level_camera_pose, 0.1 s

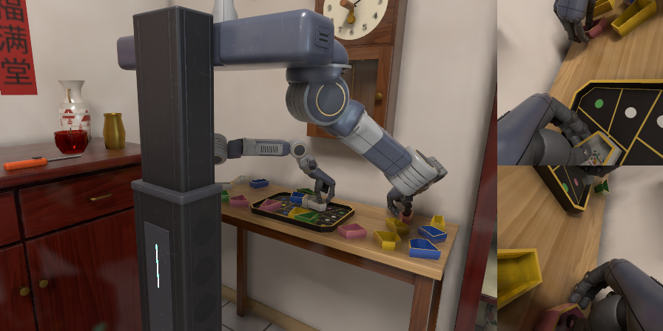R 557 429 1132, 36 89 28, -63 1 77, 13, tips 15 33 125, 24 61 125, 7 61 125, -10 40 66, -21 39 60. L 289 416 1203, -2 100 3, -99 -2 -15, 0, tips 15 -40 124, 24 -53 126, 6 -54 125, -10 -42 56, -22 -42 51. Base. Camera 452, 0 22 97, 100 -1 0
R639607533536589528437501577013t500500500i500500500m500500500r500500500l500500500 L572604551498600503401498485000t500500500i500500500m500500500r500500500l500500500 B500500500

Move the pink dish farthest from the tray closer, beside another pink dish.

R639608533536589528437501577003t500506500i500495500m500495500 L572605551498600503401498485000t500496499i500502499m500502499
